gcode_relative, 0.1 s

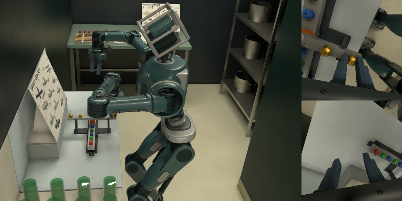R 382 -301 216, 12 11 -99, -68 73 0, 44. L 282 10 114, 0 -1 -100, -99 -16 0, 17. Base. Camera 311 1460 1043, -13 -86 -50, -99 12 6

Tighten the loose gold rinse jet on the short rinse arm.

T2 G91 G1 X0.0 Y0.0 Z0.0 A-0.1 B0.1 C-1.6 S12.2
